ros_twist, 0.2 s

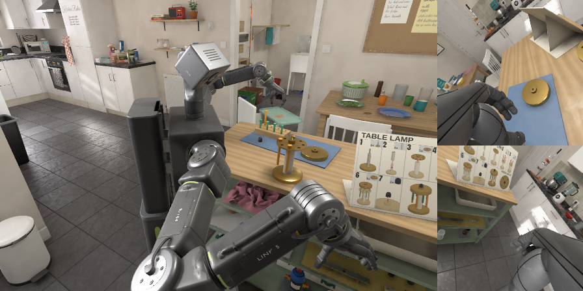R 313 -473 1024, 0 0 -100, 100 0 0, 81, tips 13 -10 103, 18 89 104, 3 90 105, -11 90 102, -24 88 86. L 500 382 1091, 1 -1 -100, -96 28 -1, 25, tips 12 -20 105, 20 -58 106, 6 -58 106, -9 -34 55, -18 -33 50. Base. Camera 10 -772 1476, 14 88 -45, 99 -16 -1

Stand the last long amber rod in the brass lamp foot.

right_twist: {linear: {x: 0.000, y: 0.000, z: 0.000}, angular: {x: 0.00, y: 0.00, z: 0.00}}
right_gripper: {position: 0.081}
right_thumb: {thumb_x: 0.000, thumb_y: 0.000, thumb_z: 0.000}
right_index: {index_x: 0.000, index_y: 0.000, index_z: 0.000}
right_middle: {middle_x: 0.000, middle_y: 0.000, middle_z: 0.000}
right_ring: {ring_x: 0.000, ring_y: 0.000, ring_z: 0.000}
right_little: {little_x: 0.000, little_y: 0.000, little_z: 0.000}
left_twist: {linear: {x: 0.040, y: 0.235, z: -0.034}, angular: {x: -0.01, y: 0.01, z: 0.67}}
left_gripper: {position: 0.025}
left_thumb: {thumb_x: 0.000, thumb_y: 0.000, thumb_z: 0.000}
left_index: {index_x: 0.000, index_y: 0.000, index_z: 0.000}
left_middle: {middle_x: 0.000, middle_y: 0.000, middle_z: 0.000}
left_ring: {ring_x: 0.000, ring_y: 0.000, ring_z: 0.000}
left_little: {little_x: 0.000, little_y: 0.000, little_z: 0.000}
cmd_vel: {linear: {x: 0.000, y: 0.000}, angular: {z: 0.00}}
